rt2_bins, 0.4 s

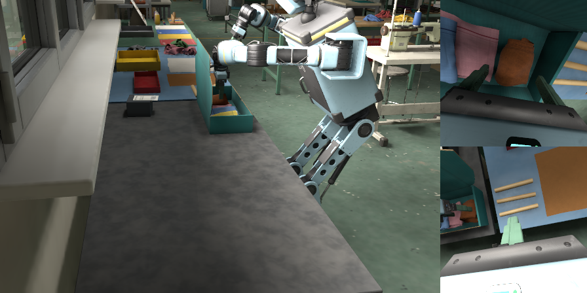R 401 -391 242, 48 0 -88, -1 -100 0, 0. L 498 -139 76, 0 -17 -98, -1 -98 17, 100. Base. Camera 893 1990 710, -17 -90 -40, -98 18 2

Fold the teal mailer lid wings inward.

0 128 128 128 128 128 128 254 128 134 171 134 118 128 51 128 128 128
